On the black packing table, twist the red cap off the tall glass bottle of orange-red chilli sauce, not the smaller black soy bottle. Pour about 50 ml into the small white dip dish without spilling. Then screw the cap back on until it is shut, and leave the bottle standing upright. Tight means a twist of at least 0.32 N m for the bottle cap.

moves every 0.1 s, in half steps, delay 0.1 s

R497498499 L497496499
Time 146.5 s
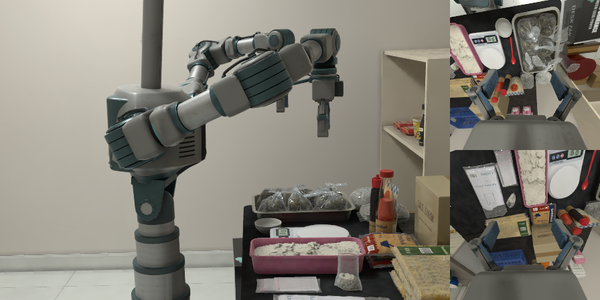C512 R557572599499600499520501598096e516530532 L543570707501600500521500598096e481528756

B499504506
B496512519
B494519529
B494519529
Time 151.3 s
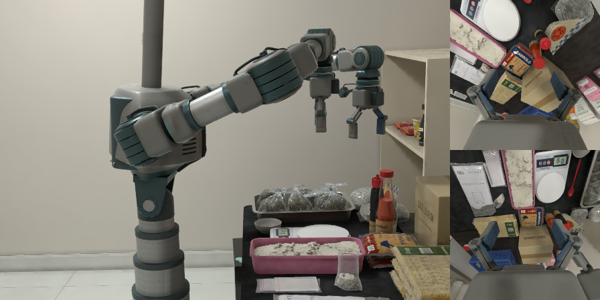C512 R558572616499600499512501599096e522530546 L597583650500600498584502554096e543540710

L499484498502492499500e500484483
L499490498502496499500e499492487
hold
hold
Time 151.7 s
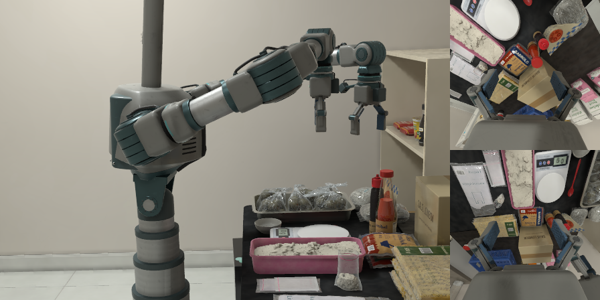C512 R558572616499600499512501599096e522529546 L597580650500600500581500558096e542535707

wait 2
L497496499
hold
R497500499503502501500 L499498498
R496506502508508503500 L502504499
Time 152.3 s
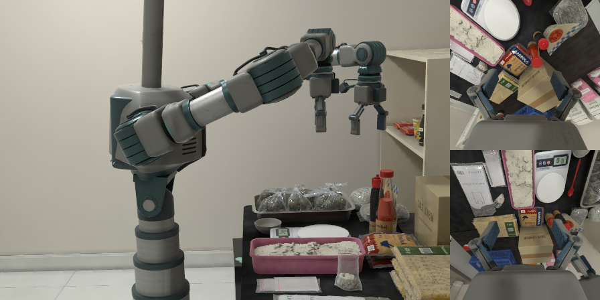C512 R558572616499600499512501599096e522530546 L598580650500600500581500558096e542535707

R494512502514514507500 L504508498500500500494
R493518503519518510500 L507510497
R493520505523520510500 L509512496499500498491
R493522505525520509500 L509516494
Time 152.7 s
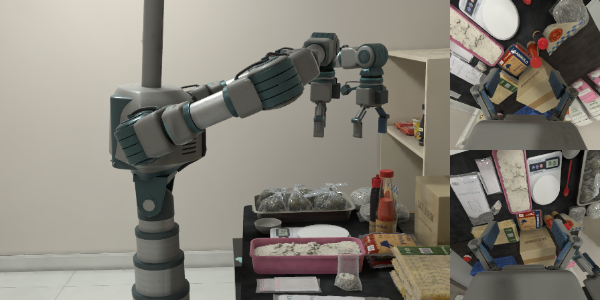C512 R557575617495599509522492597096e523533542 L599582650499600500581501558090e542536706

R491522506523522510500 L509516496502500499495
R491522506524522512500 L512518497
R493520505524522512500 L514522497500500500494
R493520505524522512500 L516522496
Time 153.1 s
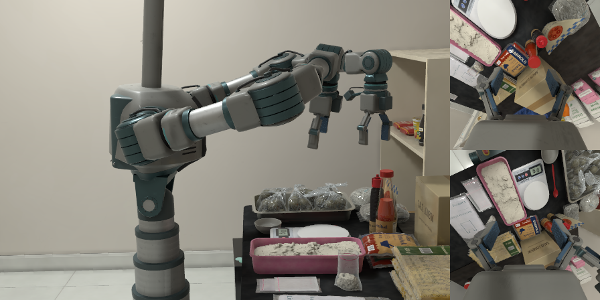C512 R556580618490595528539478589096e522541535 L602587649500600500581500558081e544538704

R493522505526522511500 L514520497499500498496
R493522505525522509500 L512520497
R493520505523522510500 L512518497501500497496
R494520507524522512500 L510514498
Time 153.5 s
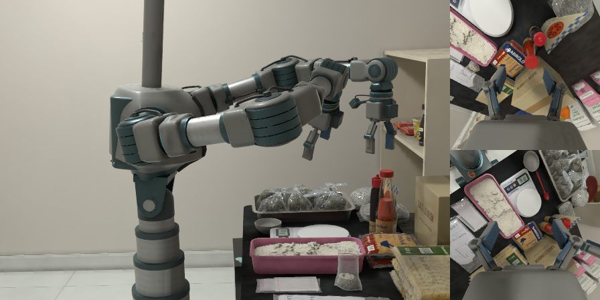C512 R555586620489587547556466576096e520550527 L606592649500600500581500558071e545542701

R494522507524522512500e483538468 L508514499500500500500
R494522507524520512500 L506510500
R493520505523520510500 L504508498500500500496
R493520505523522510500 L504506498
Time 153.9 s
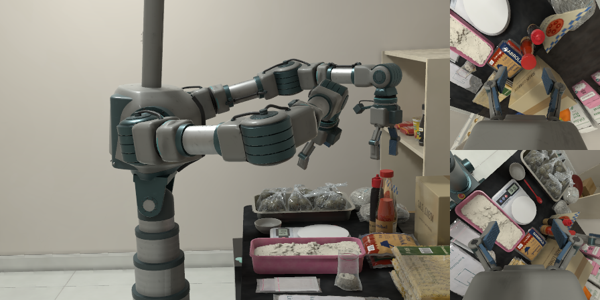C512 R554591621490576564570460559096e516558520 L609596648500600500581500558067e546544699

R495516504521520509500 L502504499
R495512504516514507500
R497506503510508504500
hold
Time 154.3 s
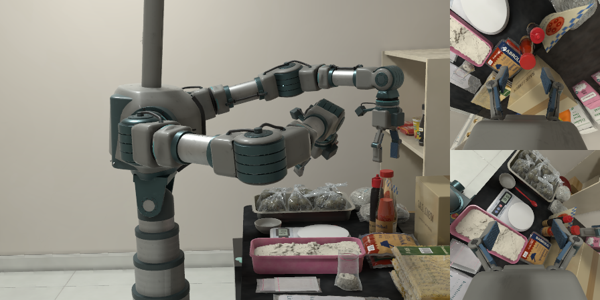C512 R553595622496566575581458542096e512565514 L610597648500600500581500558063e546545698

R498498501
hold
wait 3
R496496502 L495494504
R495496504
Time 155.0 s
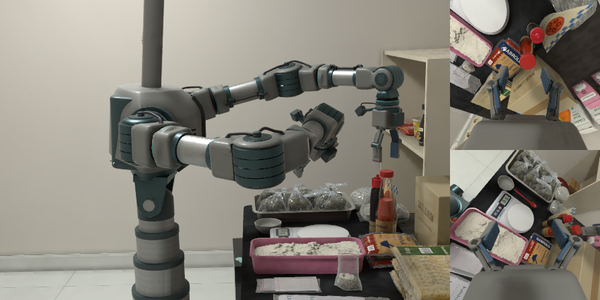C512 R553596622496564577581458540096e511566514 L610597648500600500581500558063e546545698

hold
hold
hold
L499516503
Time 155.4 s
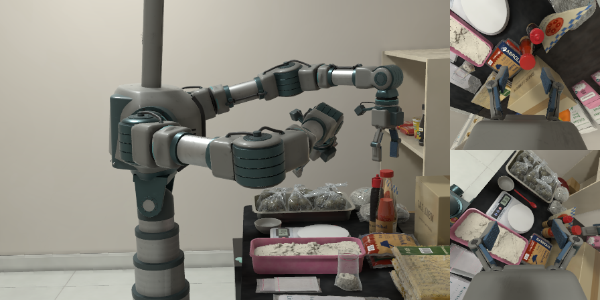C512 R553595623496564577581458540096e511566514 L610597648500600500581500558063e546545699

R498496501 L500532506e504514494
L501542508
L502540504
L499538503
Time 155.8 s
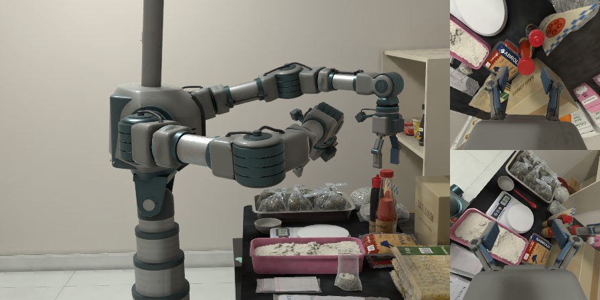C512 R553595623496564577581458540096e511566514 L610605649500600500581500558063e547549699

L498528501
L496514502
L496502500
hold
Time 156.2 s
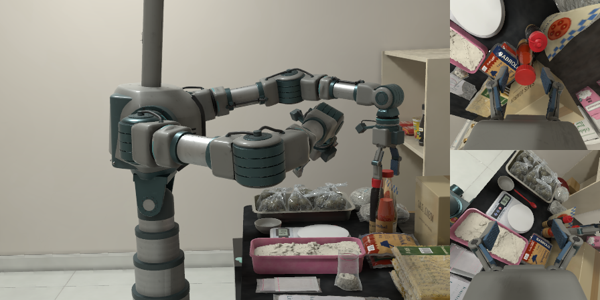C512 R553595623496564577581458540096e511566514 L610610649500600500581500558063e547551700

L498496501499500498460
L498496501500500500460
L496496502500500500460
L496498502500500500460
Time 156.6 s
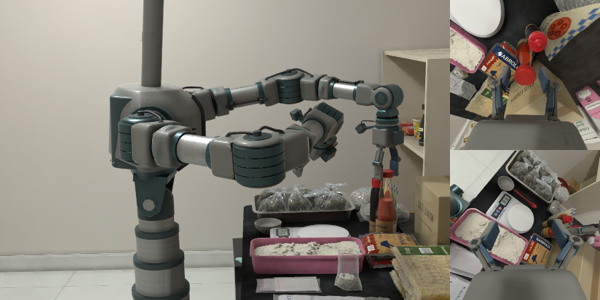C512 R553595623496564577581458540096e511566514 L610610649500600500581500558047e547551700

L496498502500500500490
L498498501500500500490
L498498501500500500490
hold
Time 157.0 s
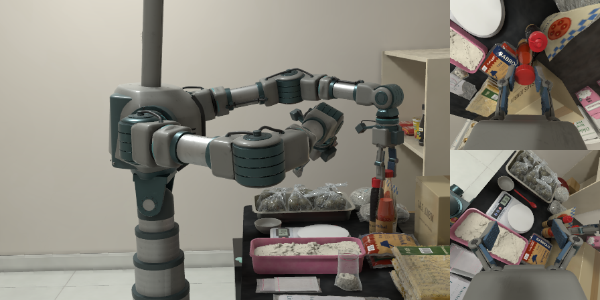C512 R553595623496564577581458540096e511566514 L610610649500600500581500558035e547551700

hold
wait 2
R496502502505506502500 L496478500
R495508504513512505500 L497456497
R495514504518516508500 L498432494
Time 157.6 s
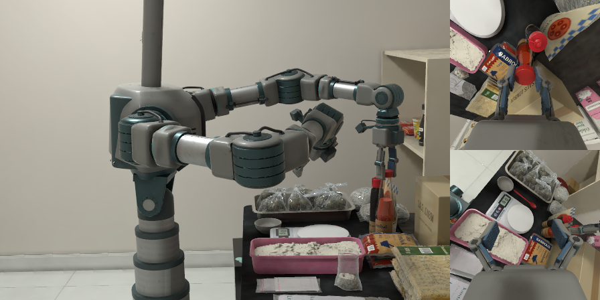C512 R553596623497563578583458538096e511566514 L610609649500600500581500558035e547551700

R493516503521520509500 L493418492
R493518503523522510500 L484410493e491458484
R493520505523522510500 L472412494e489456494
R494520507523522510500 L445434497e486462523
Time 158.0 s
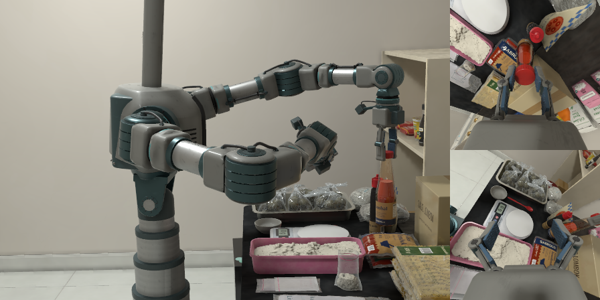C512 R552600624505550586590460519096e506573509 L609594648500600500581500558035e546543698

R494520507523522510500 L418458499500500500500
R494520507524522512500 L404480503
R494520507524522512500 L401488501
R496522506523522510500 L401492501e483490544
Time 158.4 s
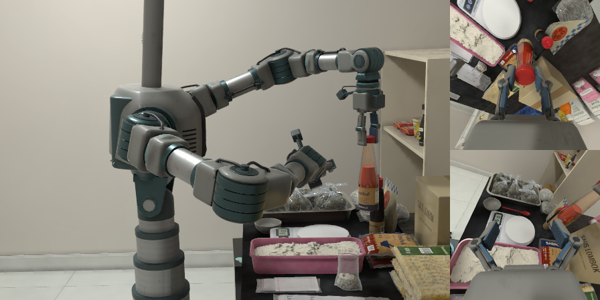C512 R552605625516535592594467496096e501580507 L594584647502600500581499558035e542536709

R494520507523522510500 L403490501e481486538
R493518505523522510500 L405490500e484488530
R493520505523522510500 L411490500e485488526
R494522507523522510500 L428492499
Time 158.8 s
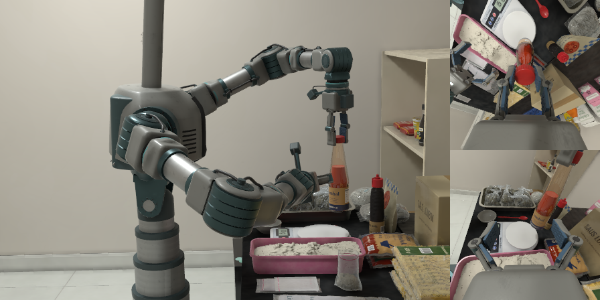C512 R551611626532518593594479472096e497587505 L571583647501600500581499558035e536531720

R494520507523522510500 L448494500
R496518506523522510500 L474496500
R495518504522520511500e487550512 L491496499
R495514504518516508500e487544512
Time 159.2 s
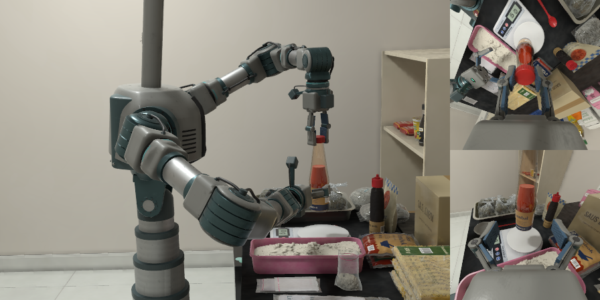C512 R550615627544506589589491456096e497591507 L562583646501600500581500558035e535531722

R495508504512512504500e493530509 L498494501
R496502502505506502500
R496498502503502501500
R498496501
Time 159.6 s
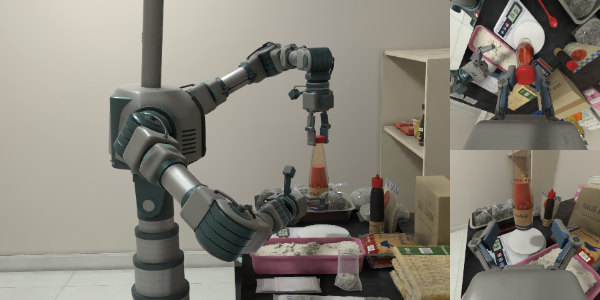C512 R550618627552500585585500448096e495598508 L562583647500600500581500558035e535531722

hold
hold
hold
R506498521
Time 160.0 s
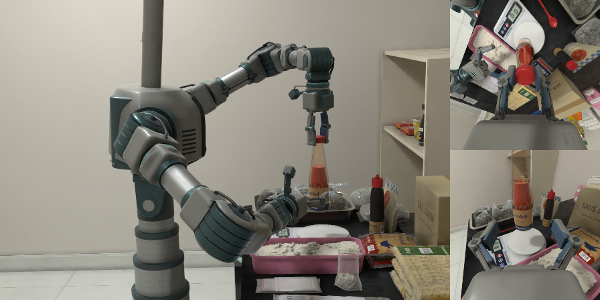C512 R550618627552500585585500448096e495598508 L562583647500600500581500558035e535531722

R517500541500500500494
R525500557
R532498563500500500491
R531498561
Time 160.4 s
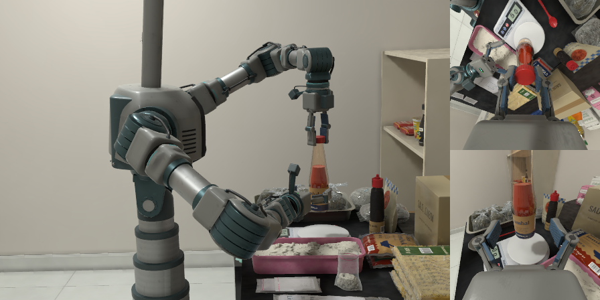C512 R555618637552499585585500448088e502599515 L562583646500600500581500558035e535531722

R529498555
R525496546
R518496534
R508496519
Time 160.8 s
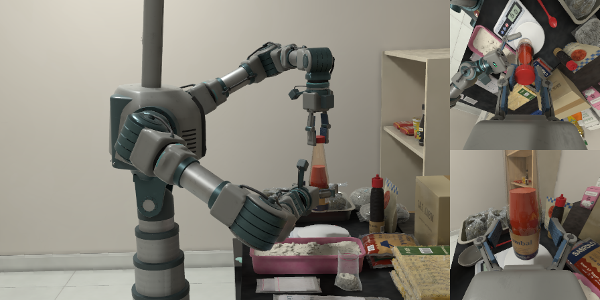C512 R561619648552500585585500448087e511601526 L562583647500600500581500558035e535531722

R500496504498502501497
hold
R497496499499500498460
R497496499500500500460
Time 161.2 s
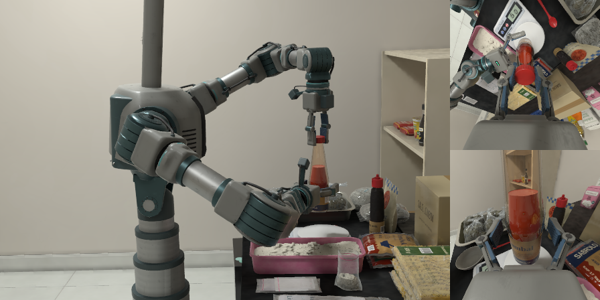C512 R562619650553500585585500447082e513599528 L562583647500600500581500558035e535531722

R497496499500500500460
R497496499502500499460
R497496499502500499490
R497496499500500500490
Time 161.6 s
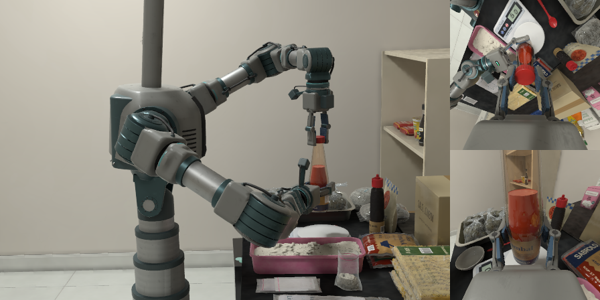C512 R562619650553500585585500447055e513600528 L562583647500600500581500558035e535531722

R497496499500500500490
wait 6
R497496497
hold
hold
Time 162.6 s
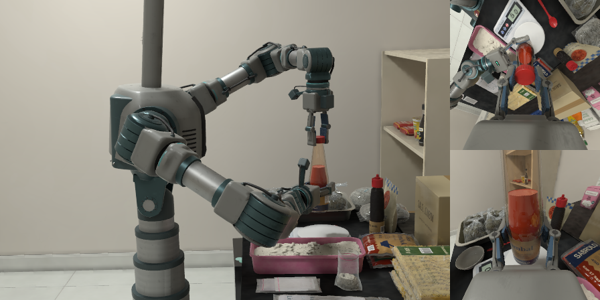C512 R562619650553500585585500447055e513600528 L562583647500600500581500558035e535531722

hold
L497492499502484499500
L496492500502466499500
R499496498 L497492499502440499500
L497494499502418499500e495484493
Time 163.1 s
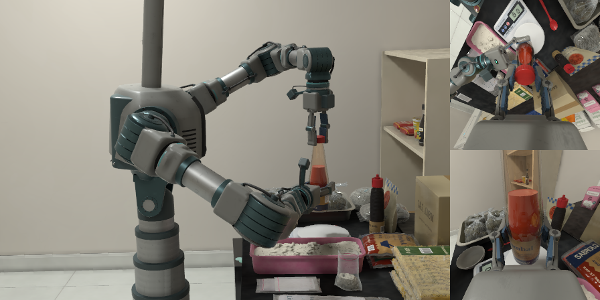C512 R562618650552500586586500448055e513600528 L562583647500600500574500567035e535530722

R497496499500502500500 L496494500502404499500
L496492500502396499500e491476493
L496492502502392499500e490474491
L498494501502392499500e489474489
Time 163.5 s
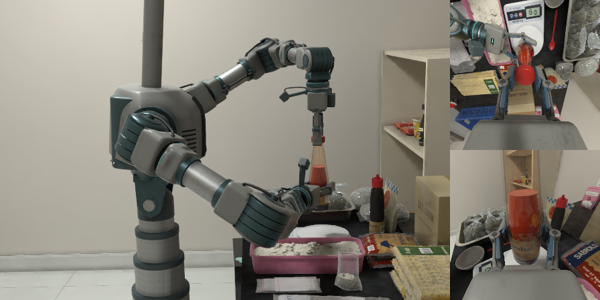C512 R562618650552500585585500448055e513600528 L562583646500600500513500599035e533526721

L498494501502394499500
L497492499502394499500
L496492500504400498500e489472485
L496494502504410500500e489474485
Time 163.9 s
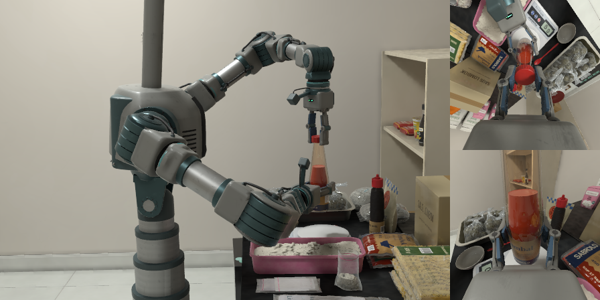C512 R562618650552500585585500448055e513600528 L562582646500600499437501577035e530521720

L496492502503426501500
L496494502503448501500
L497496499500472500500
R497494499
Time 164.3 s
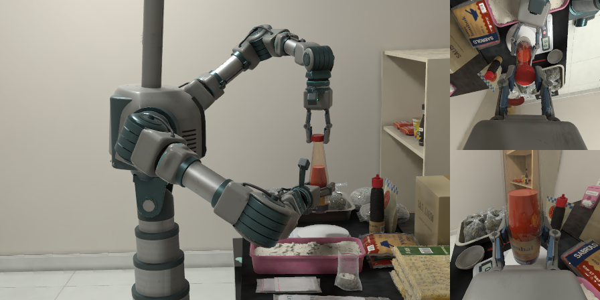C512 R562619650552500585585500448055e513600528 L562582647499600500405499531035e528516718

hold
hold
L497478499
L498458501
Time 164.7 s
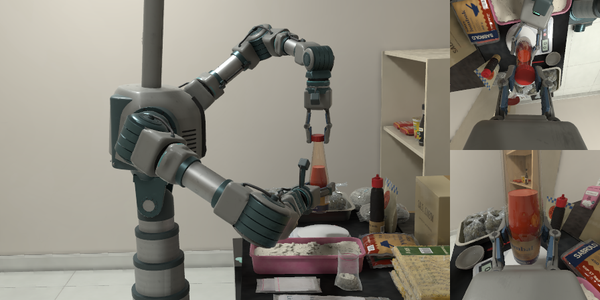C512 R562619649552500585585500448055e513600528 L562582647499600500404499528035e527516718

L499452507e490486497
R494494500 L505460517e490490506
R484500504493500505500 L514478540e494504522
R471506509485502511500 L525496561e495518536
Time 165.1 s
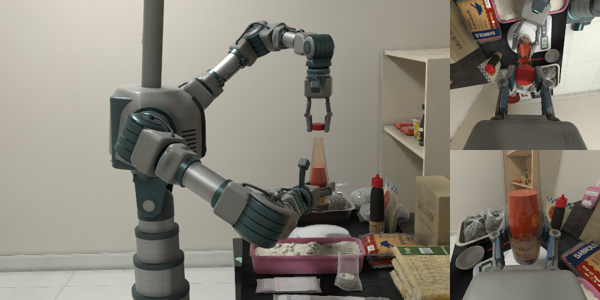C512 R562619649552500585585500448055e513600528 L563573649499600500404499528035e525513719

R460512512477502514500 L529508570e495524541
R450518514473502518500 L526518569e496526538
R445518514472504520500 L518532555e500528532
R443520513470504521500 L512548540e505528524
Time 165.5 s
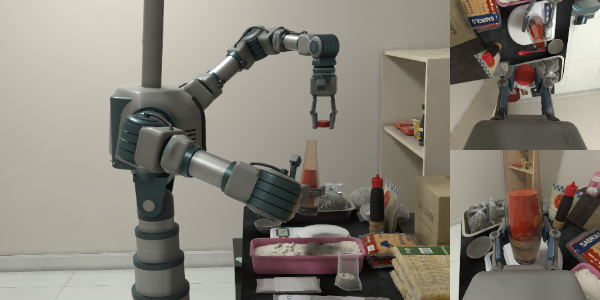C512 R554622652553518583584501446055e521586531 L569575663499600500404499528035e523518729

R443520513470502521500 L506560526e509528516
R443520513470502521500 L500564515e511528511
R442520511470502521500 L497566510e513530510
R444518510471504518500 L497564510e514530507
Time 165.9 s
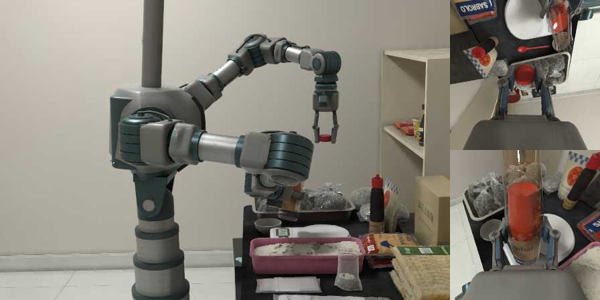C512 R542628654550544574583501444055e529570542 L571589670499600500404499528035e524524734

R444518510471504518500 L498564512e513530505
R441520509470502521500 L498564512e515538509
R445522507470502523500 L497556510e515544511
R446522505472502522500 L496544506e512536508
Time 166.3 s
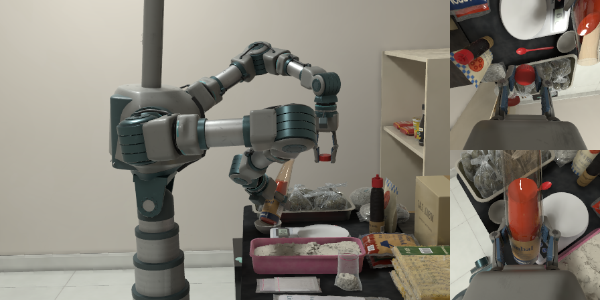C512 R530633656543567560581500442055e533557559 L571604673499600500404499528035e526531736

R446524500472502520500 L496524502
R449526497472500520500 L497504499
R450528494472500522500
R450528494472500522500
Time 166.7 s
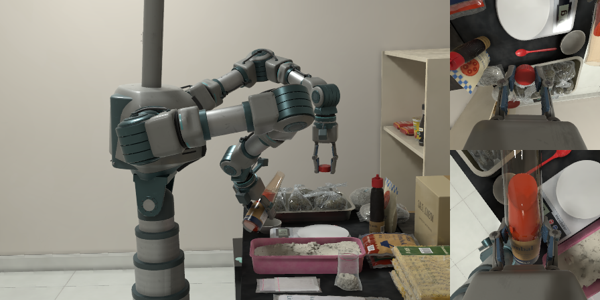C512 R519640656531585543581500441055e533549574 L571611674499600500404499528035e527535737

R452526494473500520500
R456524492475500519500e496504543
R465520493480500515500e499518524 Le504506498
R474512494487500510500e502518514
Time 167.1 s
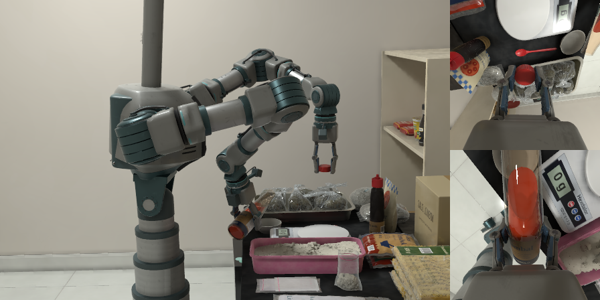C512 R508648655516596521581500441055e532549588 L571610674499600500404499528035e527535737

R485504495493500505500e500514506
R495494498
hold
R497496497500500500500
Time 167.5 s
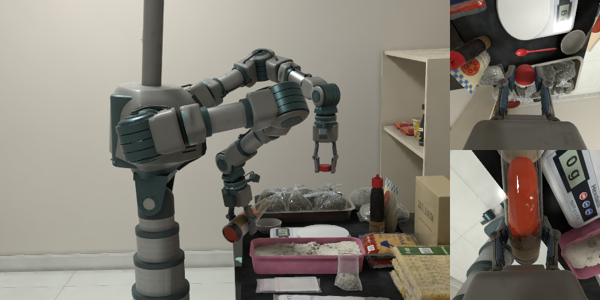C512 R506649654513598517581500441055e532550588 L571610674499600500404499528035e527535737

R499494498
hold
hold
hold
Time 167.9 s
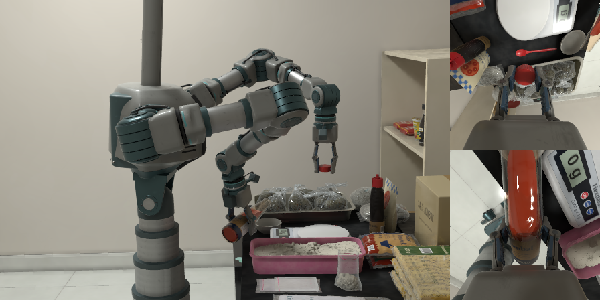C512 R506649654512598516581500441055e532550588 L571611674499600500404499528035e528535737

hold
R499492498
hold
R497494497
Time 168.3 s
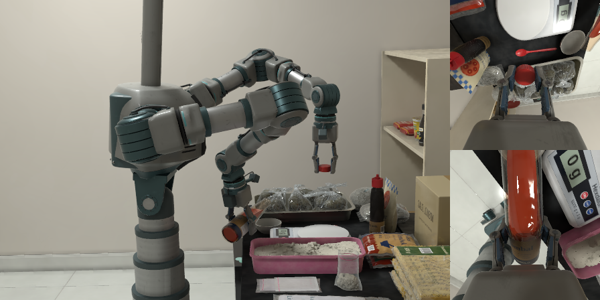C512 R506649654512598516581500441055e532550588 L571611674499600500404499528035e528535737

hold
hold
hold
hold
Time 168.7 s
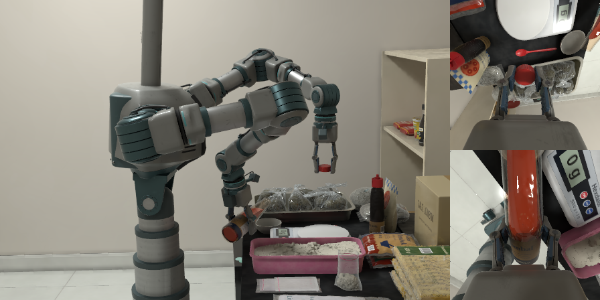C512 R506649654512598516581500441055e532550588 L571611674499600500404499528035e528535737

hold
hold
hold
hold
